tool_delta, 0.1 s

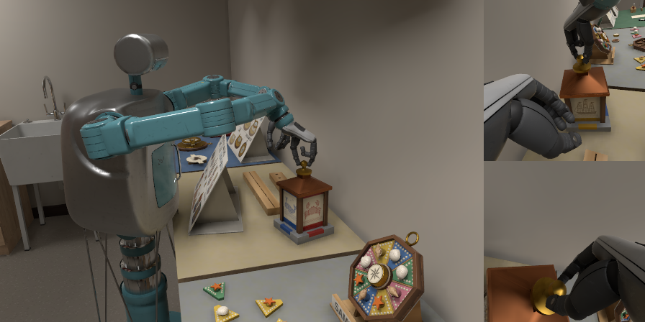R 187 399 1160, 0 100 0, 94 0 -35, 10, tips 16 29 125, 15 64 126, 6 45 69. L 106 396 1357, -30 87 -39, -79 0 61, 15, tips 15 -32 124, 21 -62 125, 4 -62 125. Base. Camera 648, -1 32 95, 100 4 0

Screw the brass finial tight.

R500500500500500500506t499496500i501505500m500500499 L500500500500500500501t500501500i500500500
